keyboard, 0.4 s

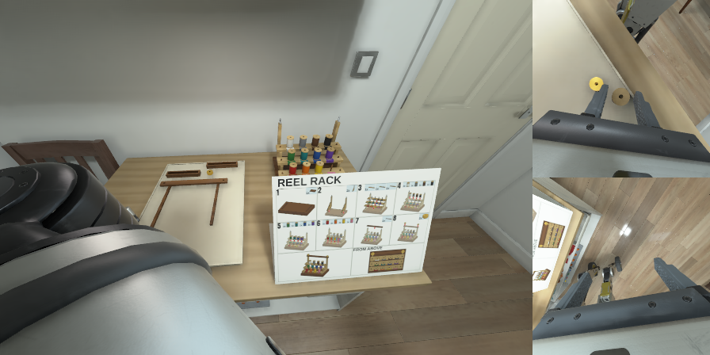R 464 283 -19, 0 100 0, 77 0 -64, 110. L -361 490 216, 44 82 -37, -65 1 -76, 46. Base. Head 40 43. Camera 547, 0 68 73, 100 0 0

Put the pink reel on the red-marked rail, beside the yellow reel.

L> f11
